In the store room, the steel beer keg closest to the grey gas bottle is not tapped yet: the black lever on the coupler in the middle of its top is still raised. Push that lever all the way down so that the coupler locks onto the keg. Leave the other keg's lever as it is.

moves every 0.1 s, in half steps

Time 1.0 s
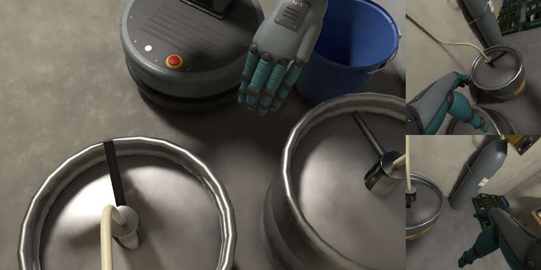C561 R415614372500600500446500416096t515488623i521606624m504606625r487607622l472604602e393586447 L523628346500600500554500584096t515512623i521394624m504394625r487393622l472396602e572622401

R500500503 L500498503
Lt507496501i500497499m500499500
Lt537474501i501491496m500491499r500496499
Lt558443487i503475486m500478495r499487495l497496497
Lt551417467i505469479m500461482r497472485l494491493
Lt512411453i505470475m500464479r495469480l490484486
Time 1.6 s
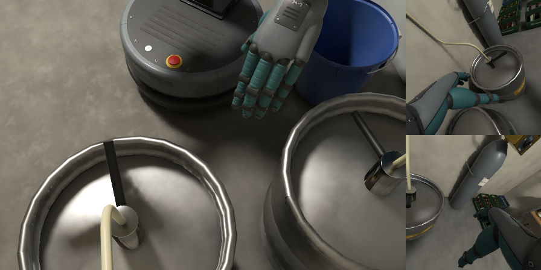C561 R415614372500600500446500416096t515488623i521606624m504606625r487607622l472604602e393586447 L523628346500600500554500584075t573462613i524373613m504371620r486379616l470394601e572622401

Lt487436463m500480487l491484485
Lt480467480i501496496m501493493r498491492l494492492
Lt488489495i500508507m501501501l497497497
R499498501 Lt497504506i498551520m500529517r501513510l499501501
Lt496516516i495589499m500585512r503556521l502525513
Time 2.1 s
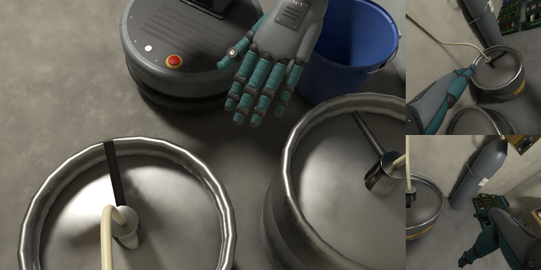C561 R415614372500600500446500416096t515488623i521606624m504606625r487607622l472604602e393586447 L523628346500600500554500584026t560399577i526364605m505351606r483358601l461382592e572622401

Lt487527521i495585461m501605471r506597494l512567505
Lt477526517i496550447m501577442r507589454l517578471
Lt480518510r503549439l512553450
Lt489511505l506516460
Lt496505501i500500494m500499493l503499483
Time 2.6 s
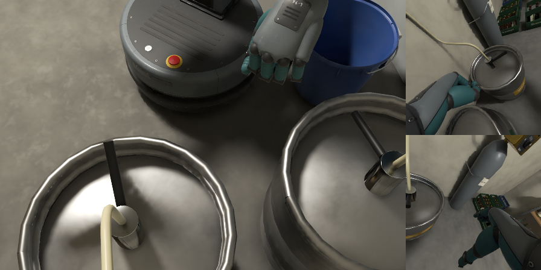C561 R415614372500600500446500416096t515488623i521606624m504606625r487607622l472604602e393586447 L523628346500600500554500584000t536430601i520459567m505461567r490463563l478464559e572622401

L499500501t499504502i500499496r500499496
L484502499500496500500t499503500l501500497
L463504493500488500500
L454504490499486499500
L459504492497488500500t499500500
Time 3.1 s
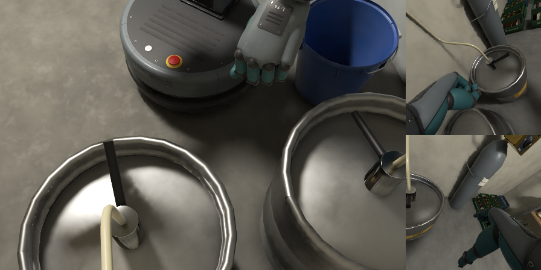C561 R415614372500600500446500416096t515488623i521606624m504606625r487607622l472604602e393586447 L517629345501600501549499587000t535435602i520458564m505460564r490462559l478463554e573617399

L464506494499490501500e508450491
L466506496499490501500e508444491
L469506495500488503500e497460486
L470506494500488503500e482492478
L456510489500486500500
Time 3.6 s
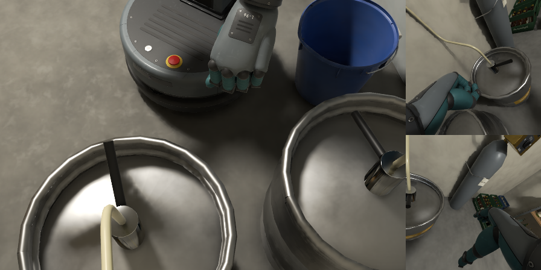C561 R415614372500600500446500416096t515488623i521606624m504606625r487607622l472604602e393586447 L508630343500600500540500592000t535435602i520458564m505460564r490462559l478463554e572607395

L436516487500480500500
L422518484500476500500
L416522485499474499500
L412528483499472499500
L413532482497472500500
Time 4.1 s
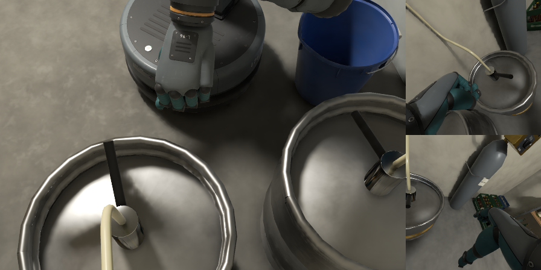C561 R415614372500600500446500416096t515488623i521606624m504606625r487607622l472604602e393586447 L487637337500600501517499599000t535435602i520458564m505460564r490462559l478463554e547621380

L416538482497472500500
L417544483499472501500
L422550484500472500500
L429558486499472499500
L443560488497474500500
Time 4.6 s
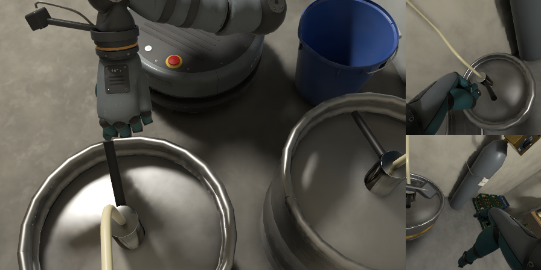C561 R415614372500600500446500416096t515488623i521606624m504606625r487607622l472604602e393586447 L465650332501600501490499600000t535435602i520458564m505460564r490462559l478463554e521626378

L460556493499478501500
L479540497499486501500
L490518499499494501500
hold
hold
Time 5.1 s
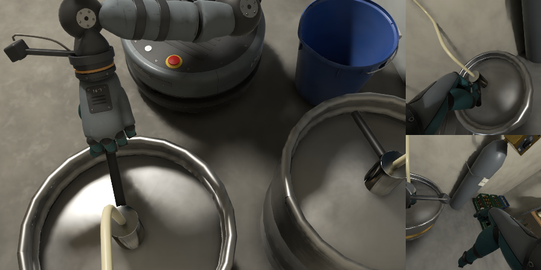C561 R415614372500600500446500416096t515488623i521606624m504606625r487607622l472604602e393586447 L459658331500600500479500598000t535435602i520458564m505460564r490462559l478463554e514629380

hold
hold
hold
hold
hold
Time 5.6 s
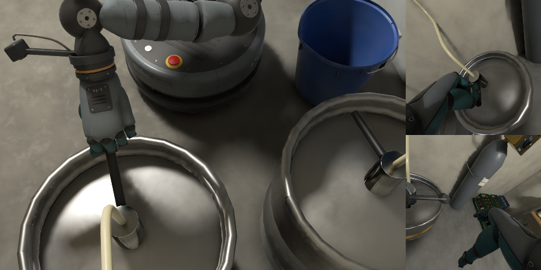C561 R415614372500600500446500416096t515488623i521606624m504606625r487607622l472604602e393586447 L459658331500600500479500598000t535435602i520458564m505460564r490462559l478463554e514629380

L499518504
L497538506
L496550510
L498552511
L496558516e505520513
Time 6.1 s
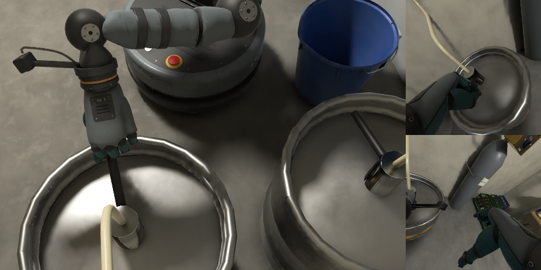C561 R415614372500600500446500416096t515488623i521606624m504606625r487607622l472604602e393586447 L458667332500600500479500598000t535435602i520458564m505460563r490462559l478463554e514633382

L498564520
L498566517
L498564514m500501503
R501500501 L496560513
L497554509m500500502
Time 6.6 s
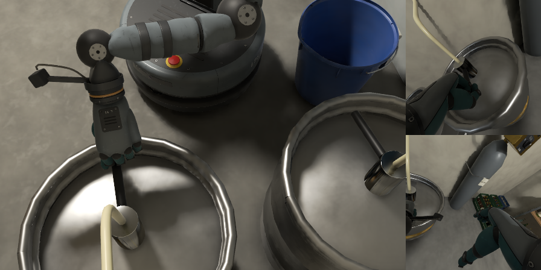C561 R415614372500600500446500416096t515488623i521606624m504606625r487607622l472604602e393586447 L458683336500600499478501598000t535435602i520458563m505461564r490462559l478463554e515639386

L499546504
L499540501
L499532501m500499501
L499526501
L499518501m500499501
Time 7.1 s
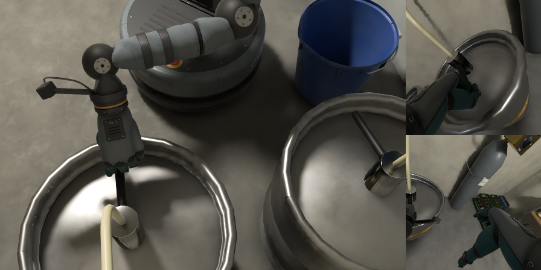C561 R415614372500600500446500416096t515488623i521606624m504606625r487607622l472604602e393586446 L458690335500600498478502598000t535435602i520458563m506461564r490462559l478463554e515641388

Lm500498501
hold
hold
L497492506
L499464507m499498503
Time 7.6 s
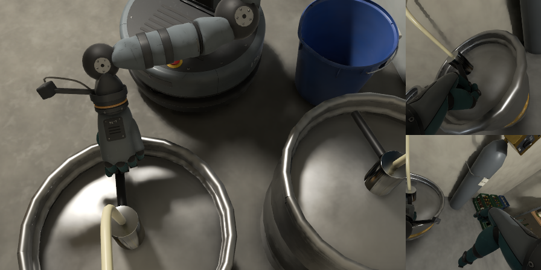C561 R415614372500600500446500416096t515488623i521606624m504606625r487607622l472604602e393587446 L458690336500600499478501598000t535435602i520458563m506459564r490462559l478463554e515641388

L503426508e509476481
L510404515m500501500e513472477
R502496504 L516402523m500501499e513474480
L519406529
L522408535
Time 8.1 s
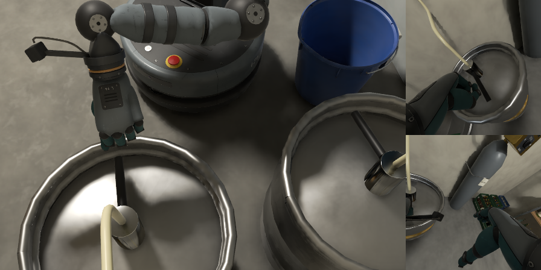C561 R415614372500600500446500416096t515488623i521606624m504606625r487607622l472604602e393586447 L460667340500600499479501598000t535435602i520458563m505459565r490462559l478463554e518635383

L524414539e511474483
L522428535e523446469
L518450530e528428464
L513474518e519450477
Le507482493
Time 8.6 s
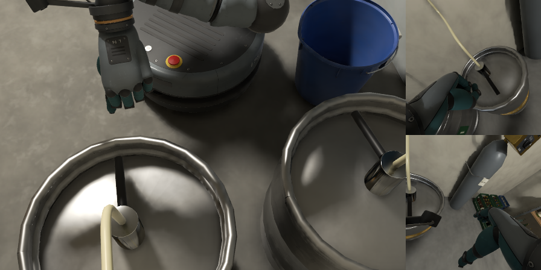C561 R415614372500600500446500416096t515488623i521606624m504606625r487607622l472604602e393586447 L465652348500600499479501598000t535435602i520458563m505459565r490462559l478463554e524623376

L501498501
hold
Li500500501
Lt499505506i500506512m500501504
Lt497523517i500500539m500500523r500505510l500502504
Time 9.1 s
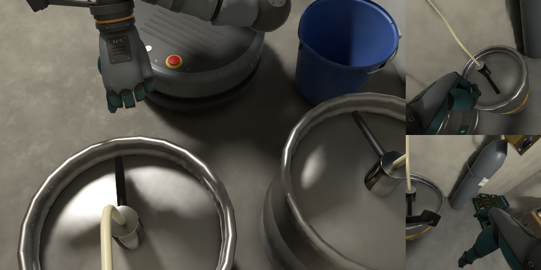C561 R415614372500600500446500416096t515488623i521606624m504606625r487607622l472604602e393586447 L466652348500600500479500598000t535436603i520460566m505460565r490462559l478463554e525623376

Lt490548524i502471559m499474552r499491545l501502527
Lt487560517i504436550m499441555r496454562l498479550
Lt484555505i502437524r498429549l493440546
Lt488535497i499460501m500462511r498438520l492436524
Li498486497m500481500l496453499
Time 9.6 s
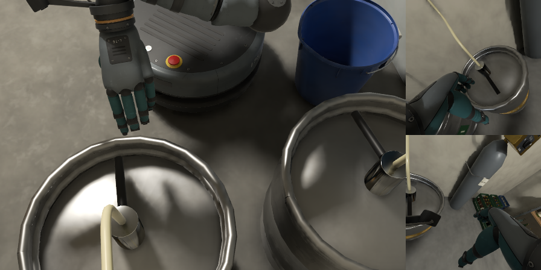C561 R415614372500600500446500416096t515488623i521606624m504606625r487607622l472604602e393586447 L465652348500600500479500598089t518506625i522399626m504404626r487404623l473416610e525623376

Lt497506498m500489499r500489498l500484495
Ll501492496
Ll500495498
hold
hold
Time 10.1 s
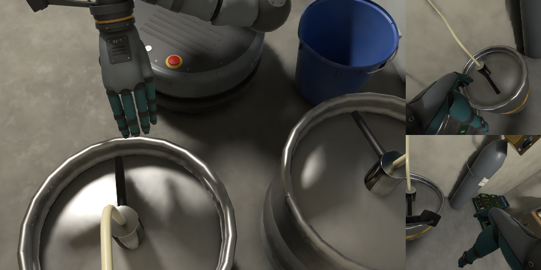C561 R415614372500600500446500416096t515488623i521606624m504606625r487607622l472604602e393586447 L465651348500600500479500598096t515512623i521394624m504394625r487393622l472396603e525623376

hold
hold
hold
hold
hold
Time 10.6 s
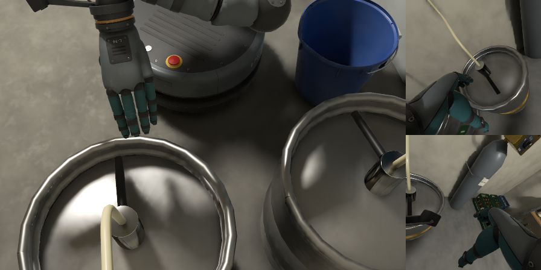C561 R415614372500600500446500416096t515488623i521606624m504606625r487607622l472604602e393586447 L465651348500600500479500598096t515512623i521394624m504394625r487393622l472396602e524623376

hold
hold
hold
hold
hold
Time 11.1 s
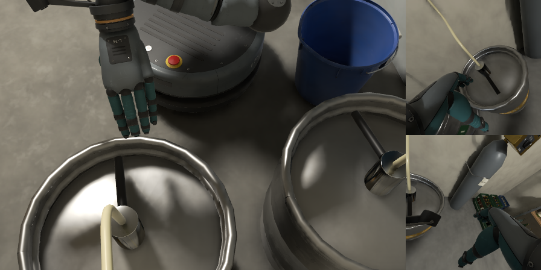C561 R415614372500600500446500416096t515488623i521606624m504606625r487607622l472604602e393586447 L465651348500600500479500598096t515512623i521394624m504394625r487393622l472396602e524623376

hold
hold
hold
hold
hold
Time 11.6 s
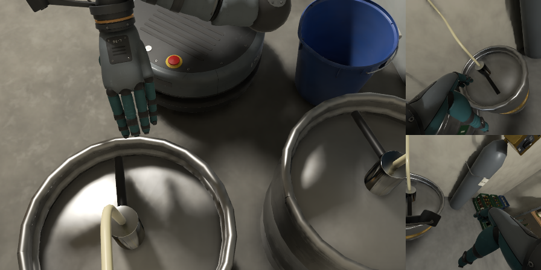C561 R415614372500600500446500416096t515488623i521606624m504606625r487607622l472604602e393586447 L465651348500600500479500598096t515512623i521394624m504394625r487393622l472396602e524623376

hold
hold
hold
hold
hold
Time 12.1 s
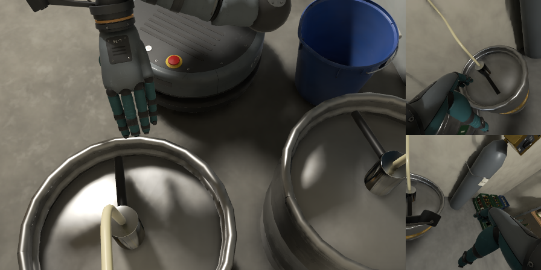C561 R415614372500600500446500416096t515488623i521606624m504606625r487607622l472604602e393586447 L465651348500600500479500598096t515512623i521394624m504394625r487393622l472396602e524623376

done
